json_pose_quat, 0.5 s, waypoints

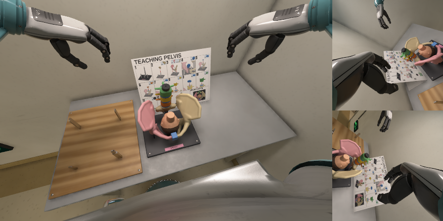R 405 -319 383, 33 -7 -94, 68 72 18, 46, tips 15 16 124, 24 77 125, 6 78 125. L 496 100 381, 31 -11 -94, -15 98 -16, 50, tips 15 -14 124, 24 -79 126, 6 -79 125. Base. Head -15 55. Camera 142 -19 578, 55 -15 -82, -26 -97 0
{"right": {"position": [0.405, -0.319, 0.383], "rotation": [0.167, 0.376, 0.911, 0.029], "gripper": 0.046, "thumb": [0.015, 0.016, 0.124], "index": [0.024, 0.077, 0.125], "middle": [0.006, 0.078, 0.125]}, "left": {"position": [0.496, 0.100, 0.381], "rotation": [0.152, -0.088, 0.982, -0.067], "gripper": 0.050, "thumb": [0.015, -0.014, 0.124], "index": [0.024, -0.079, 0.126], "middle": [0.006, -0.079, 0.125]}, "base": [0.000, 0.000, 0.000], "head": [-0.260, 0.962]}

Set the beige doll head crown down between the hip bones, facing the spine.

{"done": true}
